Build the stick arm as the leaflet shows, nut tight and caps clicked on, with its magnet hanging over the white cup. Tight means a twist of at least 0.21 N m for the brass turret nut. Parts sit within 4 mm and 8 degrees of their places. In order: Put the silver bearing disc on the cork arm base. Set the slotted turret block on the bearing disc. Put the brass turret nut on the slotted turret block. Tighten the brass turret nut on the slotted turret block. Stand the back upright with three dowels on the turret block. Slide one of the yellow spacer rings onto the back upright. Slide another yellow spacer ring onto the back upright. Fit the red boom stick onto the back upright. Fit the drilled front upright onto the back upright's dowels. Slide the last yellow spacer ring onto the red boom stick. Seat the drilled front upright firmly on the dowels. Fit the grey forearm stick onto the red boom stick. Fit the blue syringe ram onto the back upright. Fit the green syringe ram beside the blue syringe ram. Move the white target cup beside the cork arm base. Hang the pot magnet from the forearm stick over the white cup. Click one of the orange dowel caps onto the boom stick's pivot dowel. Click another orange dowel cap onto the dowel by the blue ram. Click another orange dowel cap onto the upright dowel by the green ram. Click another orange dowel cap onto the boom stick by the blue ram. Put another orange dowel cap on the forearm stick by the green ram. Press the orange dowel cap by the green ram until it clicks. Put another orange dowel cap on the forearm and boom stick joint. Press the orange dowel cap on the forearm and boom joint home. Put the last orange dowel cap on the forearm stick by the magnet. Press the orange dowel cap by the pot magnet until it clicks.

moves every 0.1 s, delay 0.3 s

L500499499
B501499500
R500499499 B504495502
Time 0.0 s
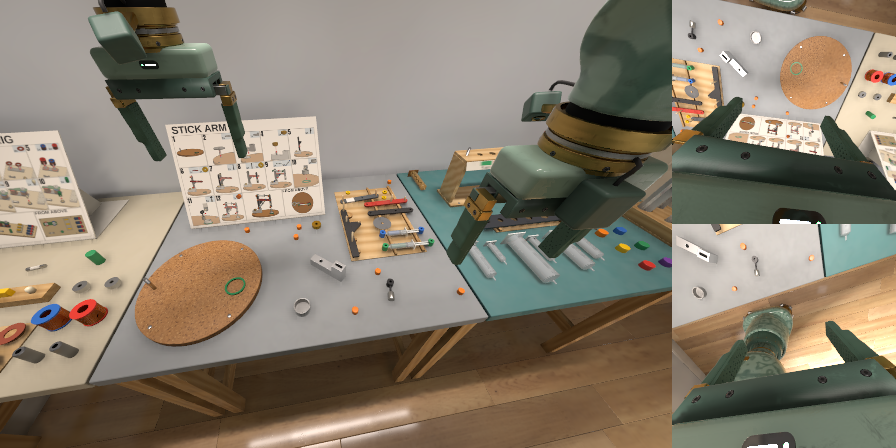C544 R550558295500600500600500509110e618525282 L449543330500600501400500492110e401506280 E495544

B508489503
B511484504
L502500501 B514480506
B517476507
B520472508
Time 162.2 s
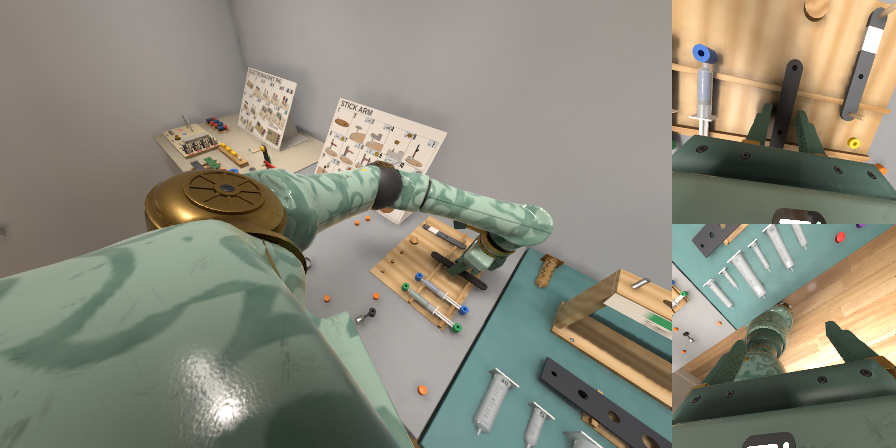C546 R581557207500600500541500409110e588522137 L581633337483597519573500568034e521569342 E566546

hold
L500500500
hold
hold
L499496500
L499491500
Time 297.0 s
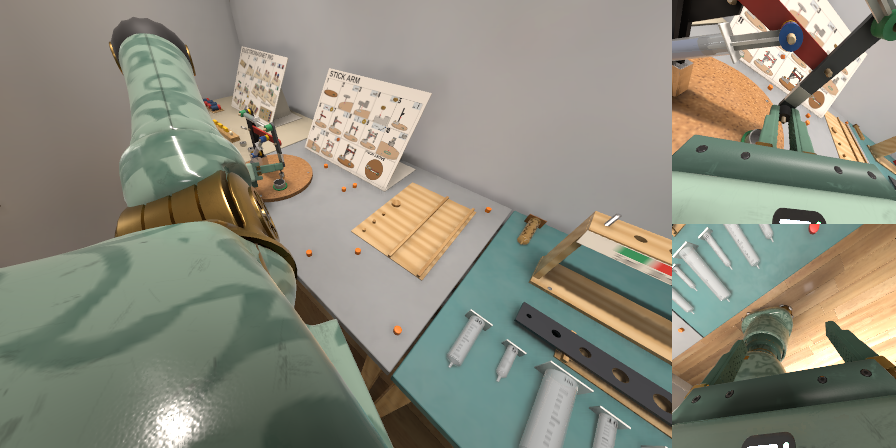C546 R573557203500600500541500409110e586523135 L458596405577518562562456435015e435520350 E566546

hold
L500500500
hold
hold
hold
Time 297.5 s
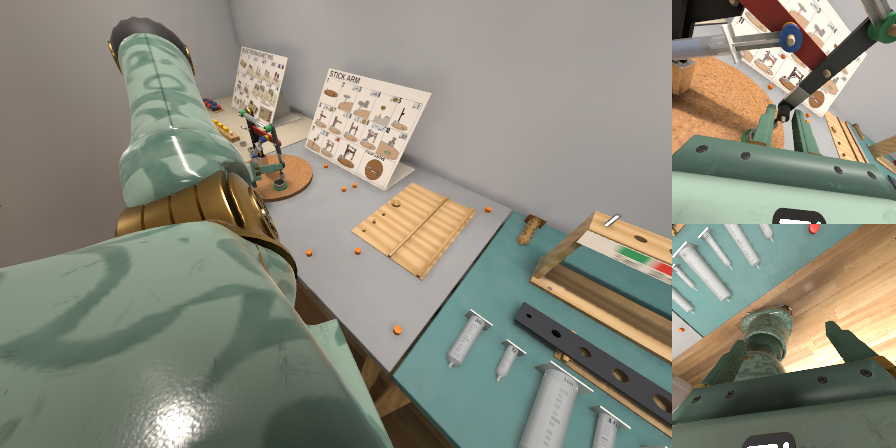C546 R573557203500600500541500409110e586523135 L457596404577518562563456435024e435520350 E566546

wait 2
L496499496
L493499492
L490500489
L488500486500499498500
L490500483497493495500
L494499481495486492506
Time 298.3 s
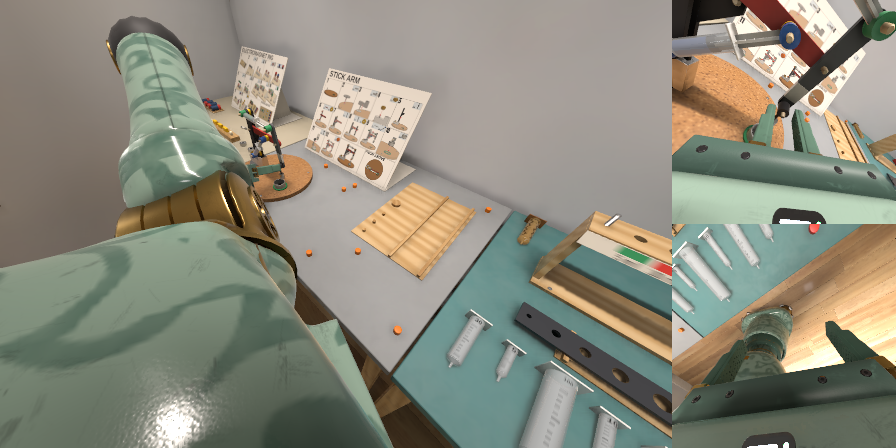C546 R573557203500600500541500409110e586523135 L455596402576518562563456435024e435520350 E566546

L503496481494482487500
L512494482494481483500
L522492486495479479500
L529491492495478476500
L530492501494478475500
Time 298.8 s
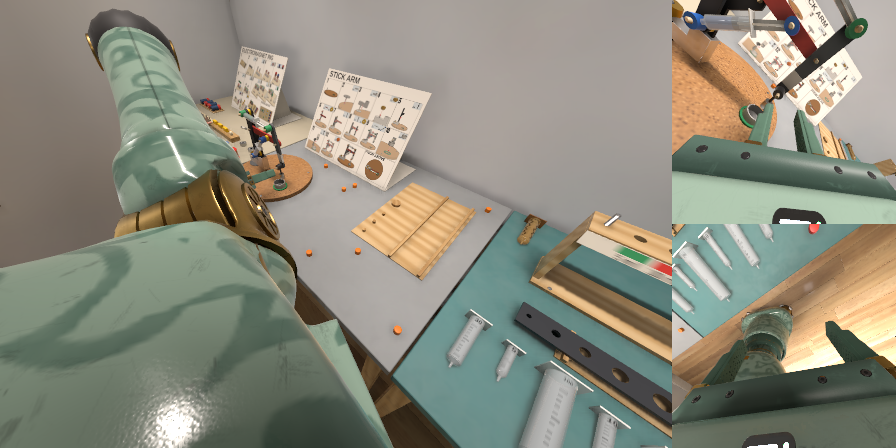C546 R573557203500600500541500409110e586523135 L453595393564512576567442454030e432518348 E566546

L529495508493477475500
L528500513491477476500
L526505516488477477500
L526511514485478478500
L528515509482479478500
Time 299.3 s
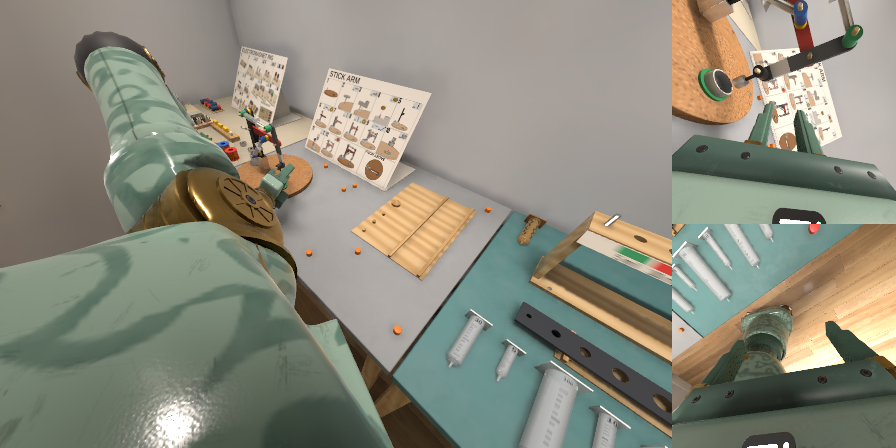C546 R573557203500600500541500409110e586523135 L468592392529502596545412488030e425523345 E566546

L529516501480480479500
L530515494478481480500
L531513486476483481500
L532512479475484481500
L532509471474485482500
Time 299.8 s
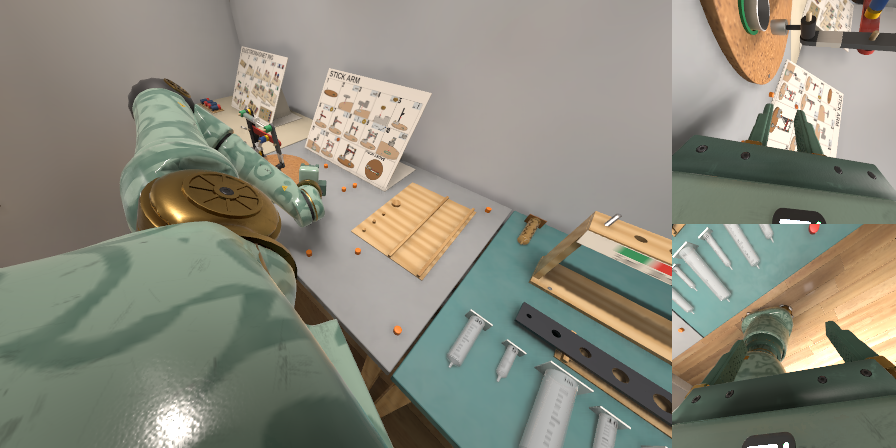C546 R573557203500600500541500409110e586523135 L484599397495529596503404529030e429537350 E566546

L532507464473485482500
L532505457473485483500
L532503452473485483500
L532503445472485485500
L531503439471486487500
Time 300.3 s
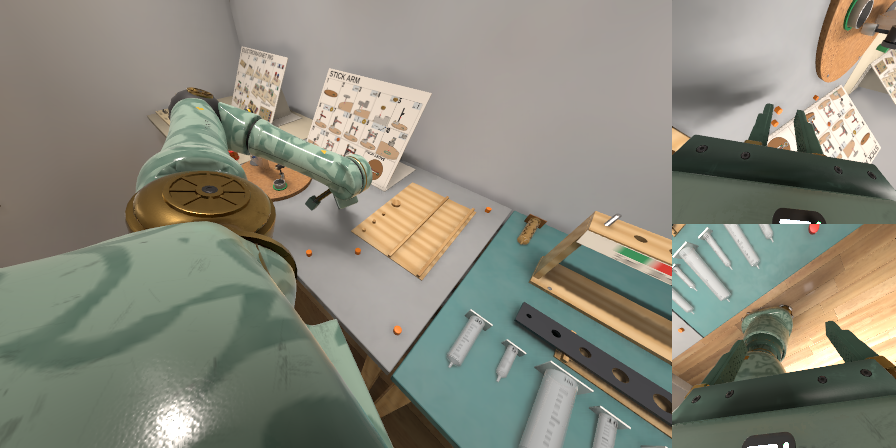C546 R573557203500600500541500409110e586523135 L502604382489572568459434563030e439542356 E566546

L529503435472486491500
L526504433473486494500
L523504432474486497500
L520503431476486500500
L517502431477486503500e535505505
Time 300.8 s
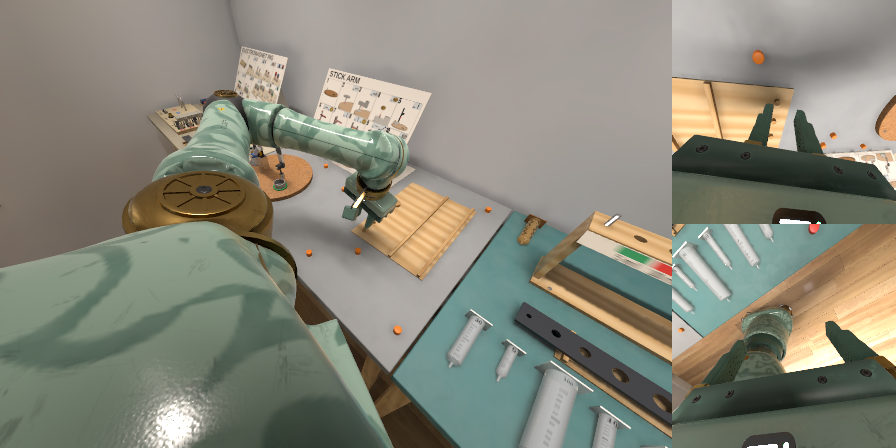C546 R573557203500600500541500409110e586523135 L519605350497598521431482570030e451544360 E566546

L514502430477486506500
L511501433479486508500
L508501437481487510500
L503501447484489510500
L500502458488492509500
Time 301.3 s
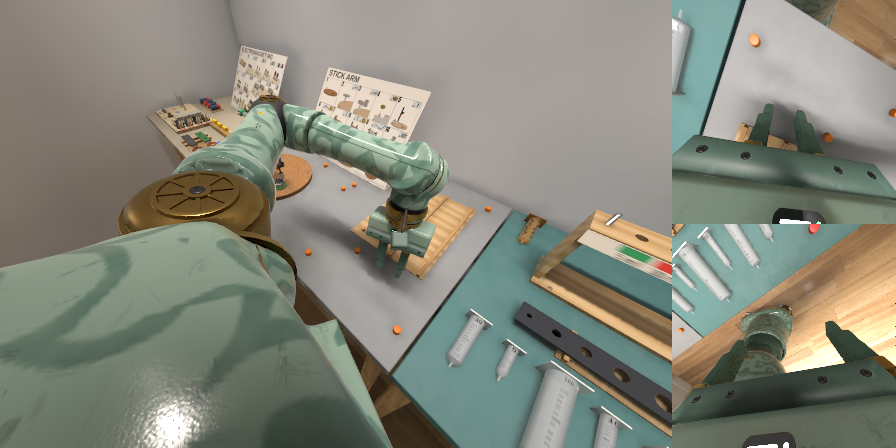C546 R573557203500600500541500409110e586523135 L528605313493597478414505551030e469547363 E566546

L498503471492494507500
L497502482495496505500
L498501491
hold
hold
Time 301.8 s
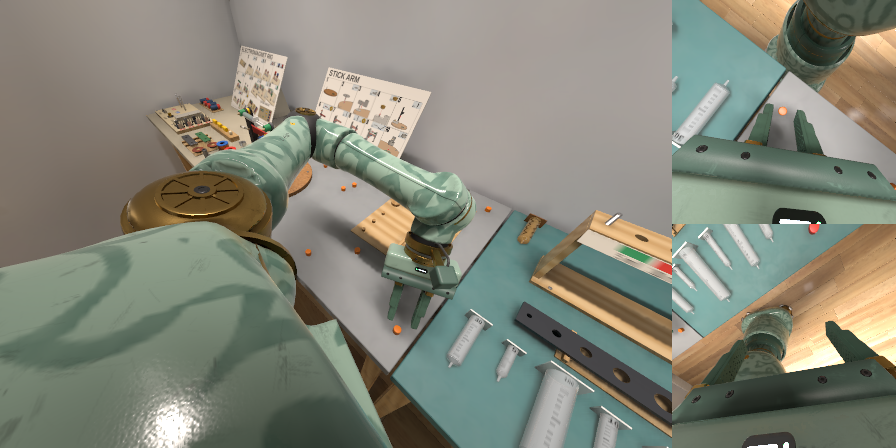C546 R573557203500600500541500409110e586523135 L530606290483588455407501536030e484552362 E566546

hold
hold
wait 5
L498508501501500502500
L498516502501500504500
L498517501
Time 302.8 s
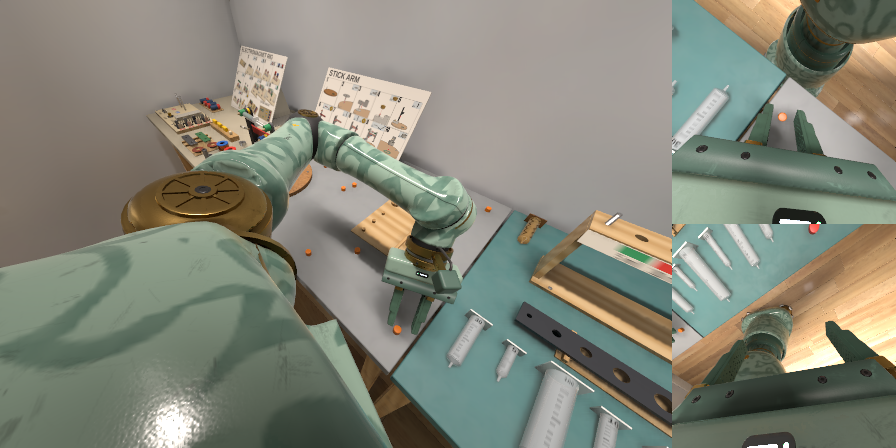C546 R573557203500600500541500409110e586523135 L529606288483587454407500536030e485553361 E566546

L499514500
L499510500
L500507500
L500506500
L500504500501500500500
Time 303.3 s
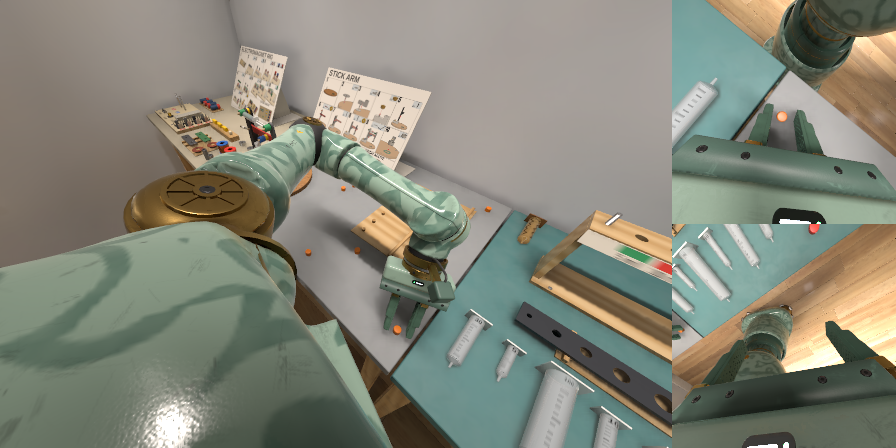C546 R573557203500600500541500409110e586523135 L529613289479587455407496536030e486556361 E566546

hold
hold
hold
L499501500500500500470
hold
hold
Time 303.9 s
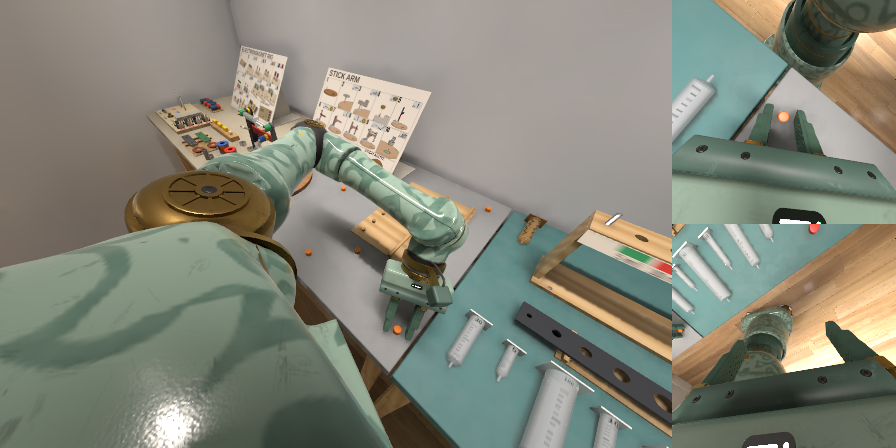C546 R573557203500600500541500409110e586523135 L529615289479587455407496535030e486557360 E566546

L499501500
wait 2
L499497500
L499492500
L499486502
L498483505501500500500
L494484517503502499500
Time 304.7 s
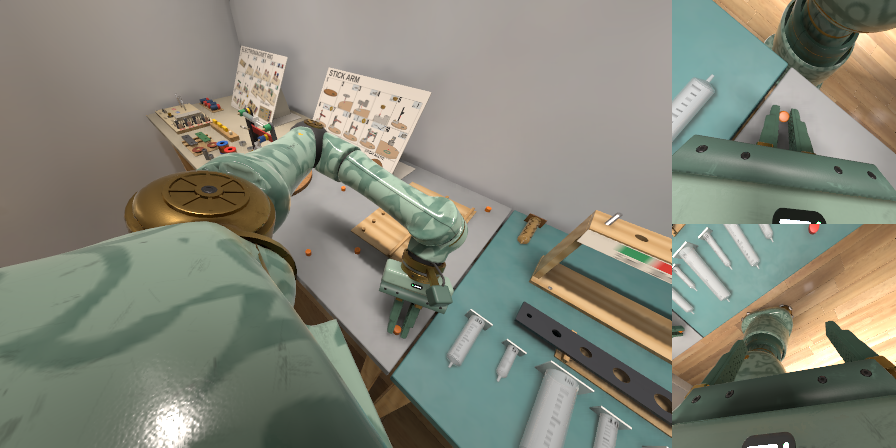C546 R573557203500600500541500409110e586523135 L529615289479587455407496535014e486557360 E566546

L488486530506504499500
L481487543508505499500
L474489552510506500500
L468492557512506502500
L464496558514507504500
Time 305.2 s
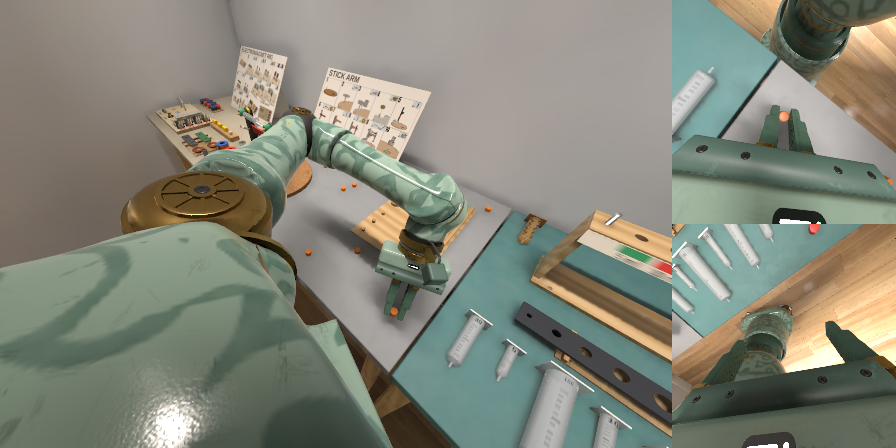C546 R573557203500600500541500409110e586523135 L526607297480589460407496538014e480551362 E566546

L462500557515507505500
L461502557515508506500
L460502557516508508500
L458502557518508509500
L456501555519509511500
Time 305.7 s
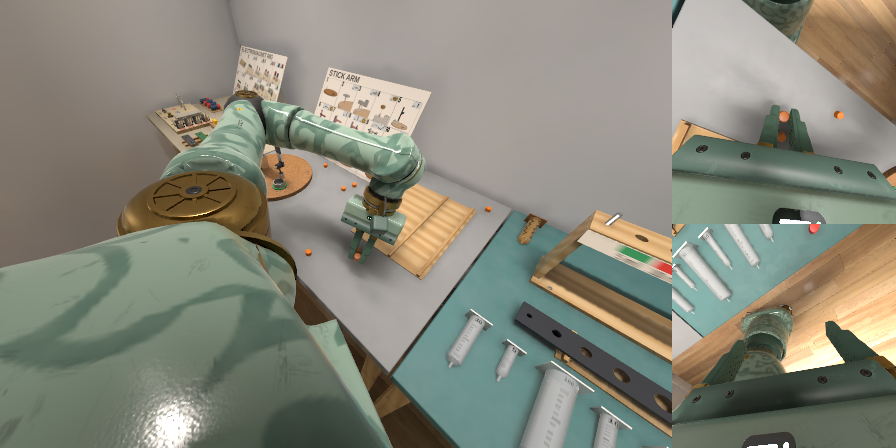C546 R573557203500600500541500409110e586523135 L509604326474595483412484546014e457545362 E566546

L454500553520509513500
L451499552521509516500
L448498549521510519500e477498490
L446495546522511521500
L446491542523511522500
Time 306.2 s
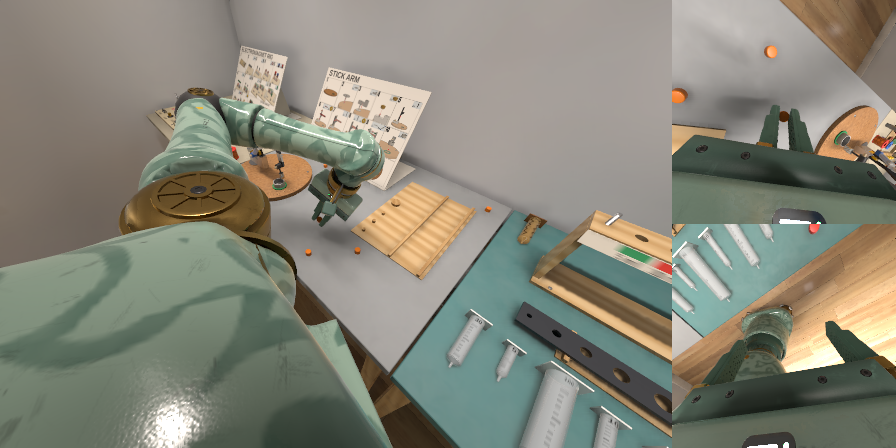C546 R573557203500600500541500409110e586523135 L486605356458589518425455548014e439542356 E566546

L447486537524512523500
L449482533524513523500
L453478529524514523500
L457476527523515522500
L464474527523517520500
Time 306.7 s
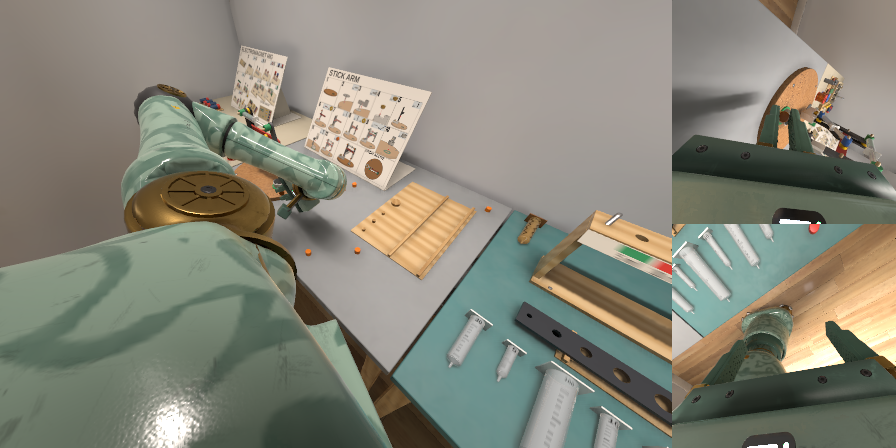C546 R573557203500600500541500409110e586523135 L458601380437552558459415533014e428539350 E566546

L470471528523519519500
L474472530521521519500
L477473532518523519500
L482477534513526519500
L487481534508527519500
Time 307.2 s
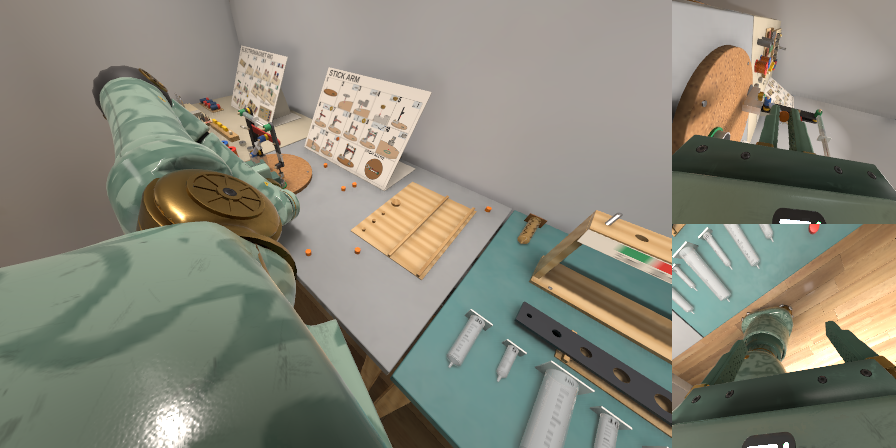C546 R573557203500600500541500409110e586523135 L437588396449497586500400496014e423531345 E566546

L494489533503527519500
L499496531500526518500
L502501524497521515500
L503503518495516512500
L503503511496511508500
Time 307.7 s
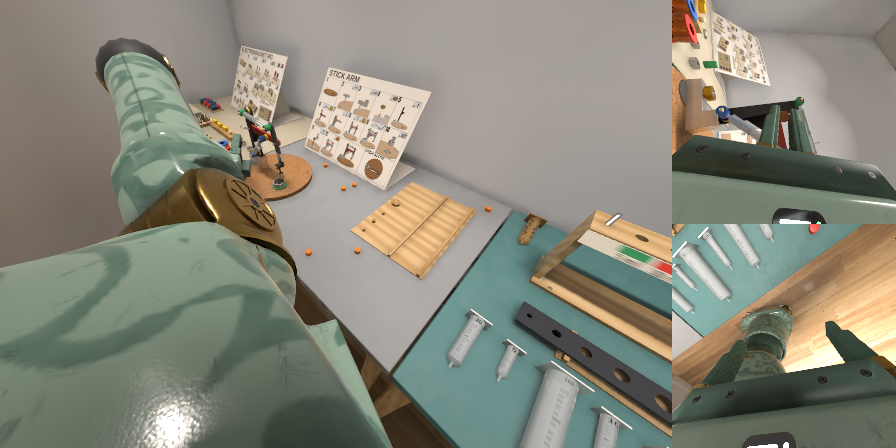C546 R573557203500600500541500409110e586523135 L428577414500466594525409467014e429525348 E566546

L503503506497507505500
L501502503498503503500
hold
hold
hold
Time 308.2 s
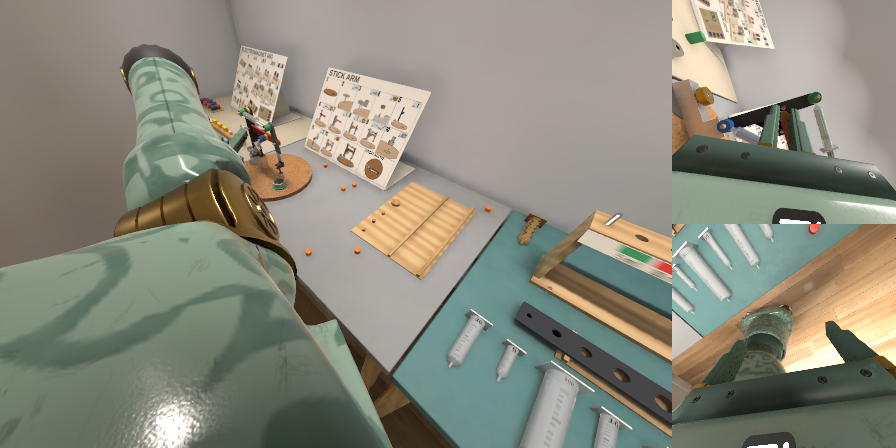C546 R573557203500600500541500409110e586523135 L429578423531474591533413464014e433527351 E566546

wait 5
L499498501
L498497503
L498496503
L498497503
L498497503
L499497503500499499500
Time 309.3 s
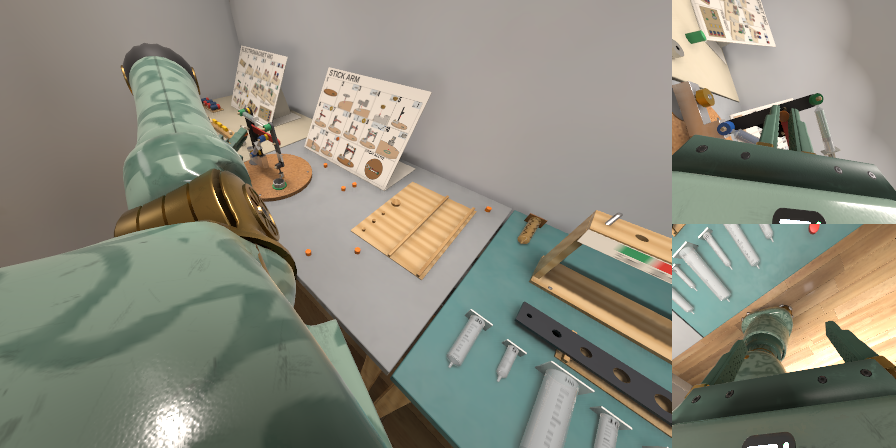C546 R573557203500600500541500409110e586523135 L429578424532475591533413464014e434527351 E566546

L500497503
L502499503
L503500504
L504500504
L504499503
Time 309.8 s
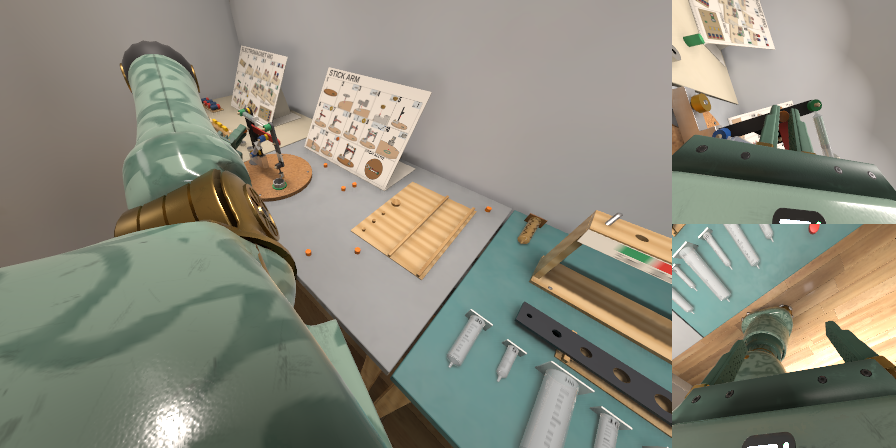C546 R573557203500600500541500409110e586523135 L429576426531474591533413464014e434526351 E566546

L503499503
L503500503500500501500
L503500502499500502500
L503500502
L503499503
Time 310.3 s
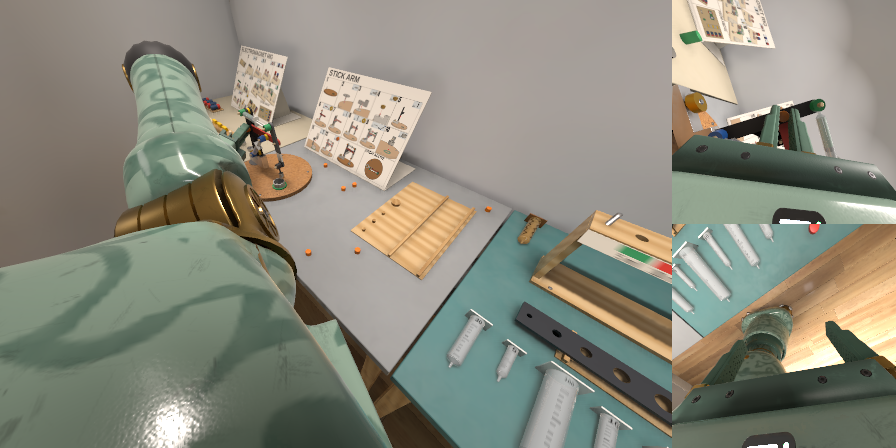C546 R573557203500600500541500409110e586523135 L431576428531475592533413464014e434526352 E566546

L503499504
L504499504
hold
hold
L499500499
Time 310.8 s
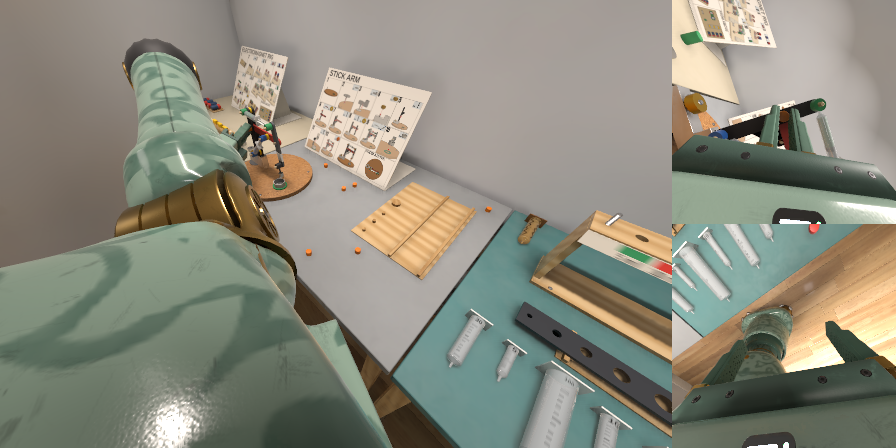C546 R573557203500600500541500409110e586523135 L432576429531476592535413465014e435526352 E566546

L496500497501501499510
L497500497502501499508
L498500498501500499500
hold
hold
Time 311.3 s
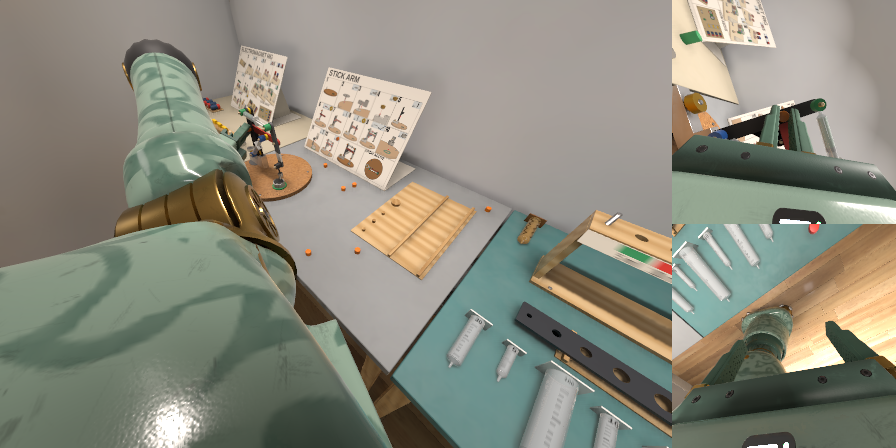C546 R573557203500600500541500409110e586523135 L431576428532475591534413464019e434526352 E566546

hold
hold
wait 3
L496499497
L493499494
L491499490
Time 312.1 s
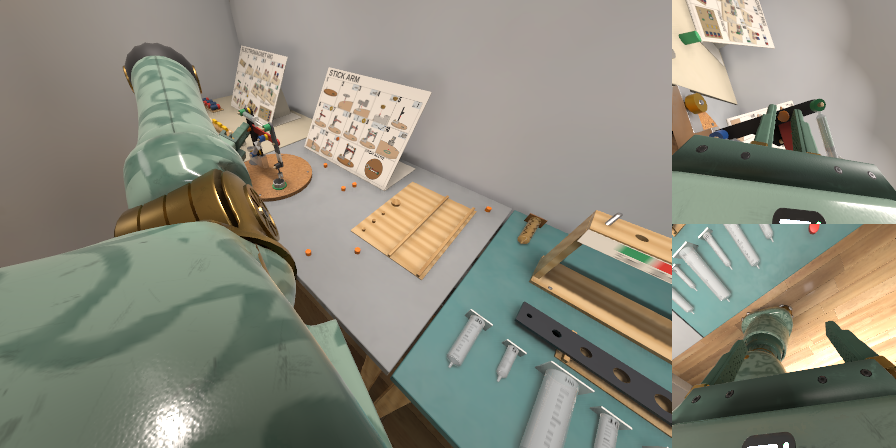C546 R573557203500600500541500409110e586523135 L430576428531474591533413464022e434527352 E566546

L491497486501500501500
L494490479503497505500
L500483472506495509500
L509474465510493513500e497473489
L517467462512492514508e497470486
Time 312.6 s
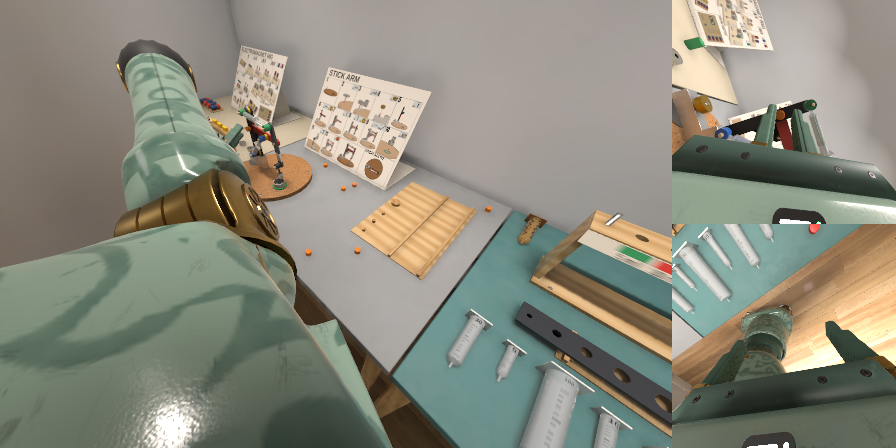C546 R573557203500600500541500409110e586523135 L427575422531474591535414463022e433526351 E566546

L528463463515493514500e496471484
L538462466517493513500
L544465472517493512500
L548469477516492511500e489491487
L550482484512492509500e488504494
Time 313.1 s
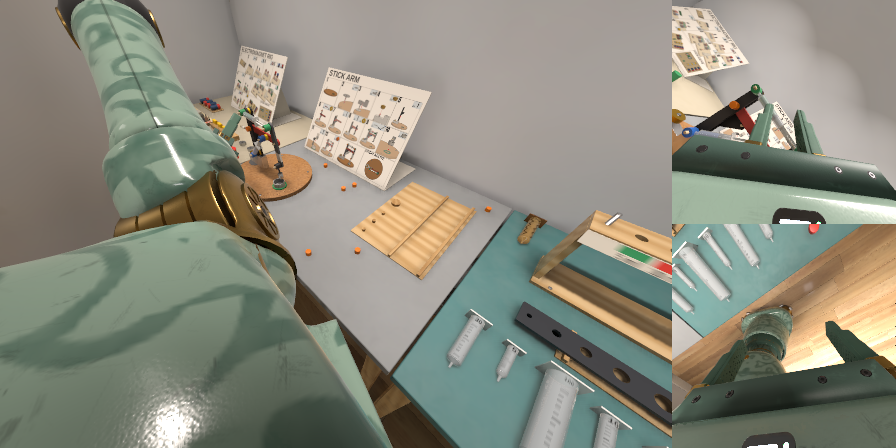C546 R573557203500600500541500409110e586523135 L436559403526462589559434455030e431511344 E566546

L550498490506493507500e493518505
L554514495501493505500
L556524499497492505500
L556529501493491506500
L556530501490491506500
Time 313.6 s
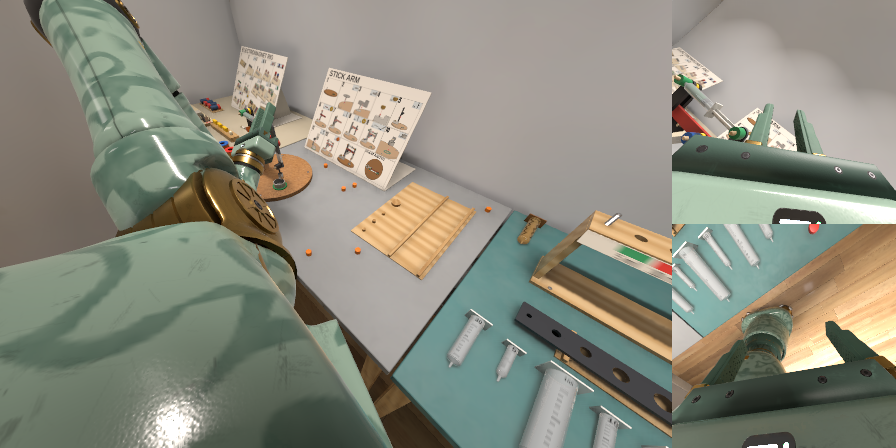C546 R573557203500600500541500409110e586523135 L462551394519450584576454455030e427509340 E566546

L556530500488491507500
L556530499485492508500
L557529498482494509500
L558528497479496511500
L560526496478499512500
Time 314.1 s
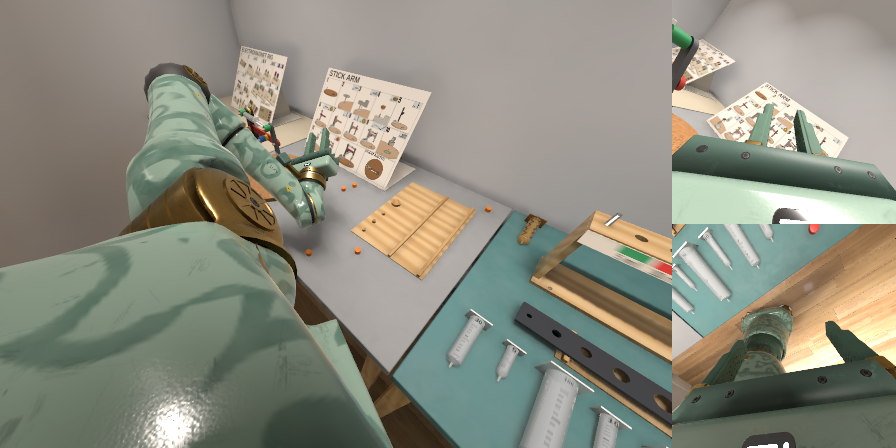C546 R573557203500600500541500409110e586523135 L493567394509466594588458477030e436533354 E566546

L561524496477502513500
L563523496477505515500
L564521496478508515500
L564518496479510515500
L564517495479512515500
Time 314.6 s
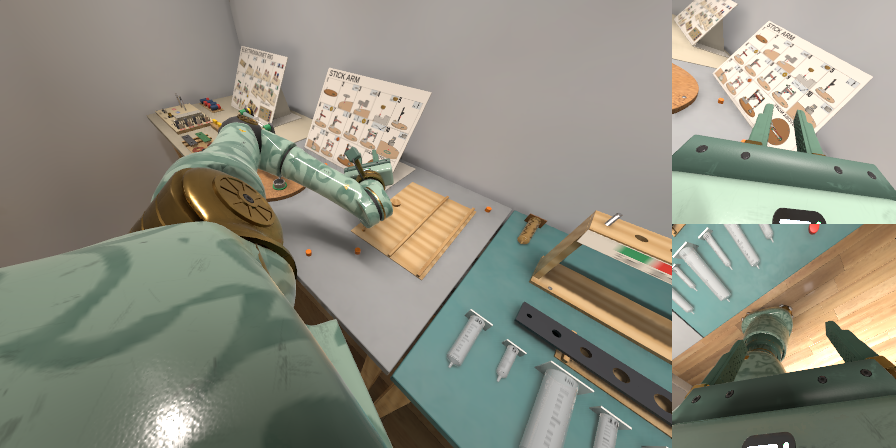C546 R573557203500600500541500409110e586523135 L525581393507506600596474495030e453555360 E566546

L564516493480514515500
L564516492480516515500
L565515491481518514500
L564514490481519513500
L563514489482520512500
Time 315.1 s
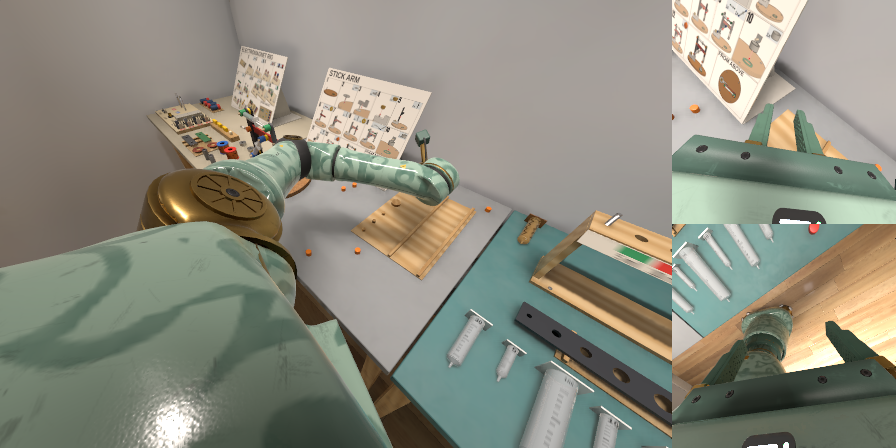C546 R573557203500600500541500409110e586523135 L560591391518546587598499481030e477564360 E566546

L563514487482521510500
L560514485483522507500
L555514484485521504500
L545513484488519502500
L535512485492515501500
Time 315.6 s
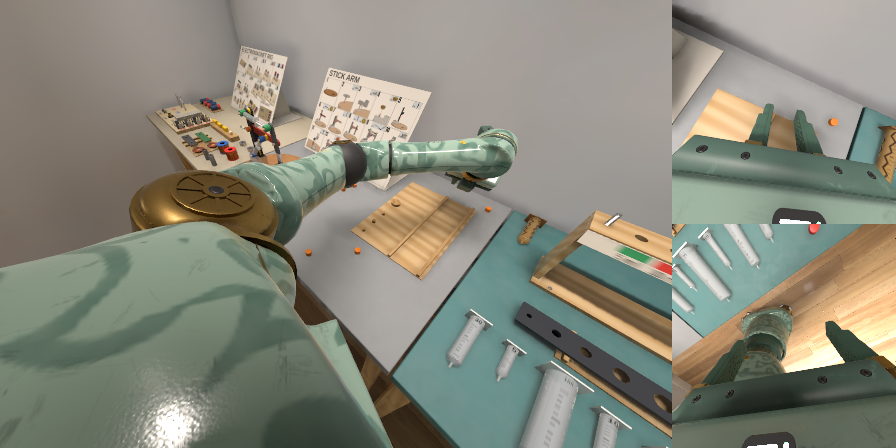C546 R573557203500600500541500409110e586523135 L594599385529577557584509446030e504564353 E566546

L523509489495510500500
L513506493497507499500
L505503497
hold
L500500501500500500500
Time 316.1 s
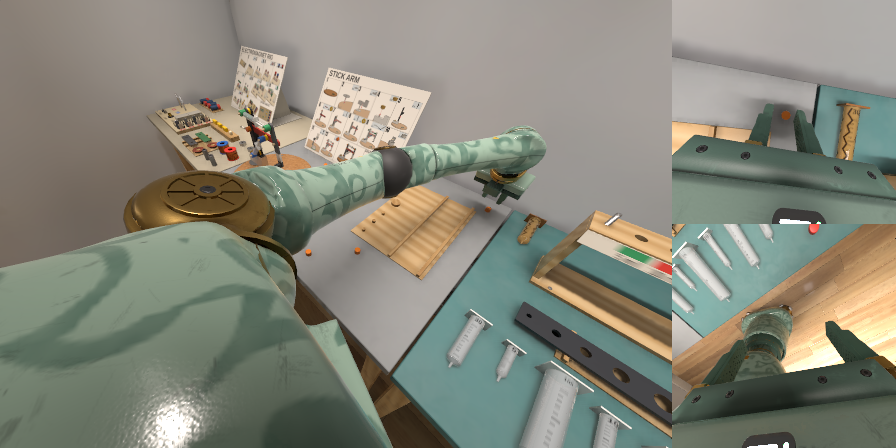C546 R573557203500600500541500409110e586523135 L614605378538586533565501424030e523561341 E566546

hold
hold
hold
hold
hold
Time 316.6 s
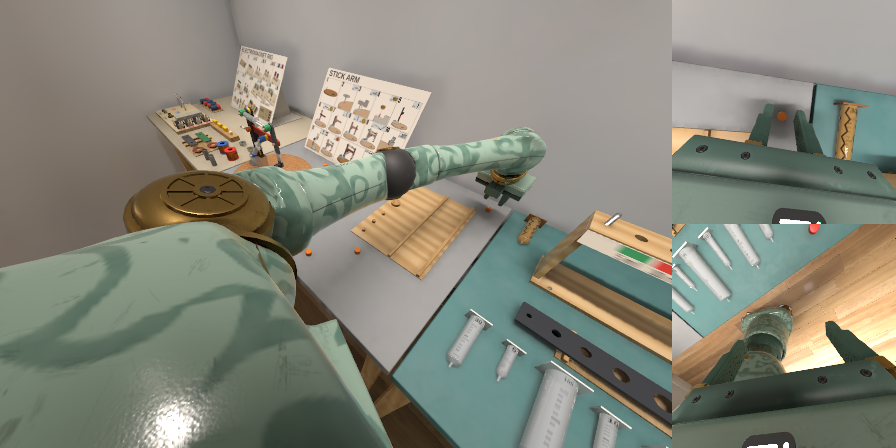C546 R573557203500600500541500409110e586523135 L615606378539586532563500423030e525561339 E566546

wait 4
L499504499500500499500
L500510499
L500513499
L500512499
L499510499
L499508500
L500506500
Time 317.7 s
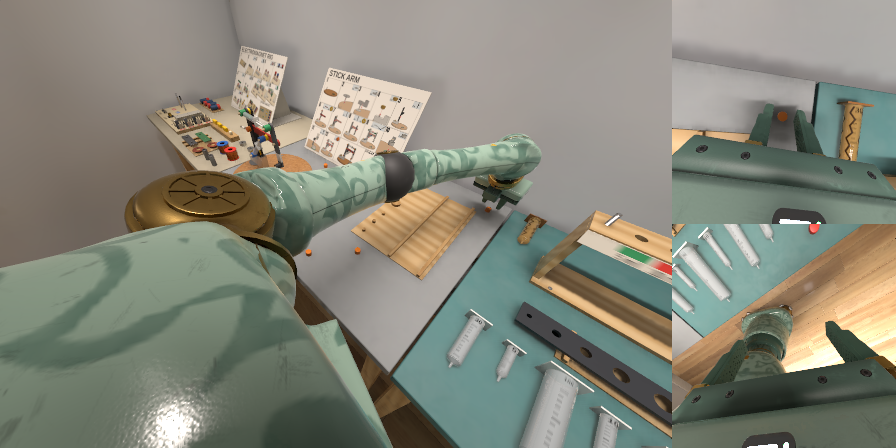C546 R573557203500600500541500409110e586523135 L615610377539586532564500423030e524562339 E566546

L500503499
L499501499
hold
hold
L500499500500500500470
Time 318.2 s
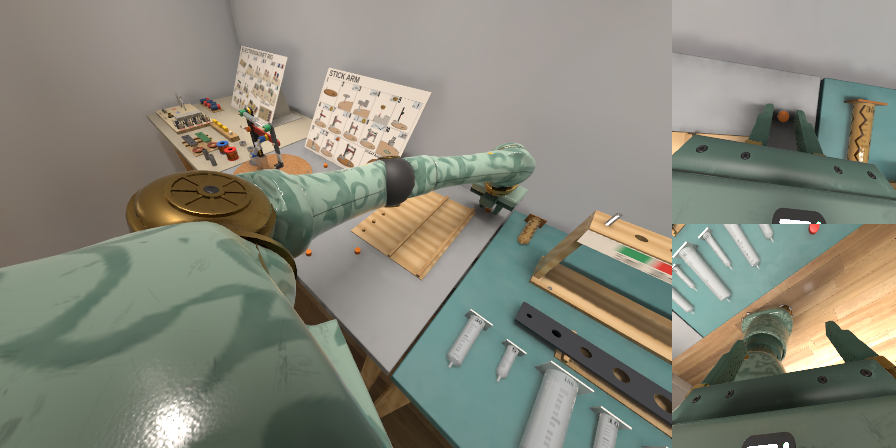C546 R573557203500600500541500409110e586523135 L615614377539586532563500423030e525564338 E566546

hold
hold
hold
hold
hold
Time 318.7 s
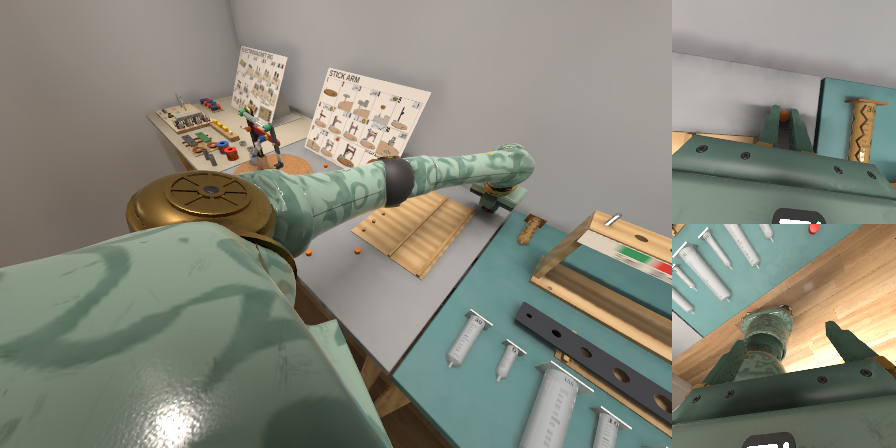C546 R573557203500600500541500409110e586523135 L615614377539586532563500423013e525564338 E566546

L499495500
L499491500
L499486501
L497483503501501500500
L489482511507503502500
L479482519514506504500
L467483524520509507500e466498527
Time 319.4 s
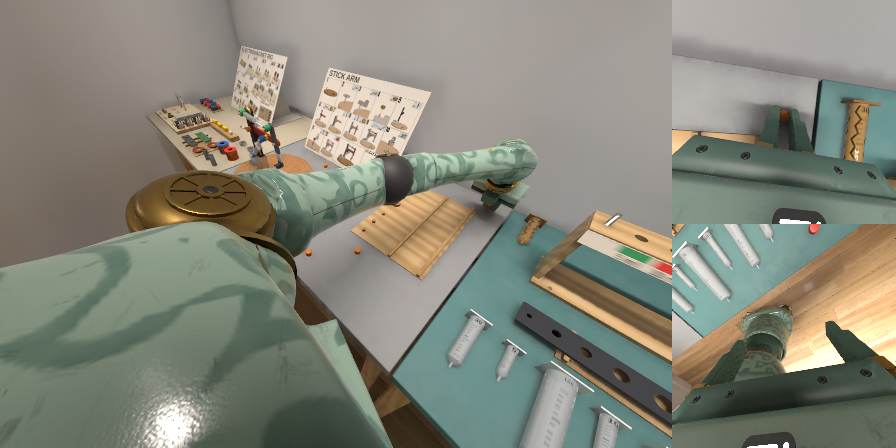C546 R573557203500600500541500409110e586523135 L615611378539586532563500423013e524563339 E566546

L457485526525511510500
L449489523527512513500
L443492518527512515500
L438494514527511515500
L437496511526510516500
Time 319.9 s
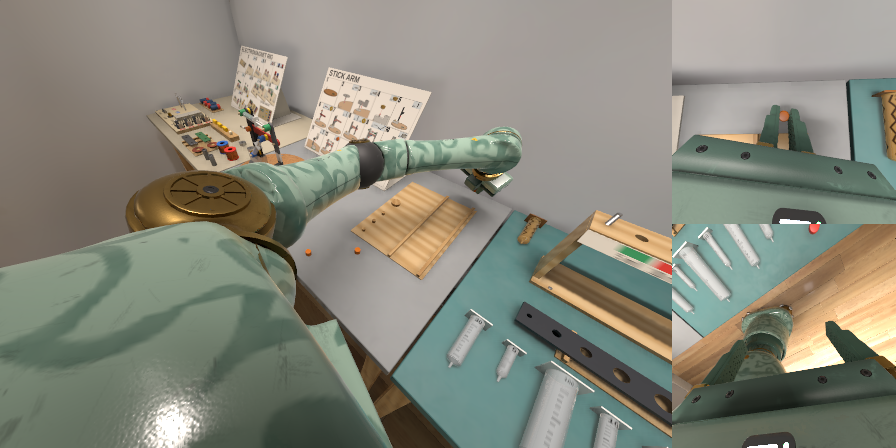C546 R573557203500600500541500409110e586523135 L601602387537577552551530420013e509562351 E566546

L436497508525509516500
L437496506524508516500
L436496504523507516500
L436495503522506516500
L437494503521505516500
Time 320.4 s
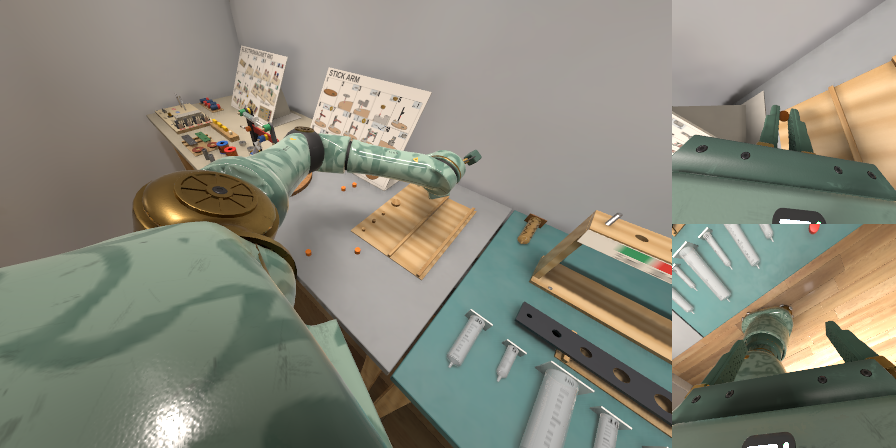C546 R573557203500600500541500409110e586523135 L568599394532554578521576439013e480560361 E566546

L437494502521504516500
L436495501520503517500
L436495499519503518500
L436495498518503519500
L436494498517503520500
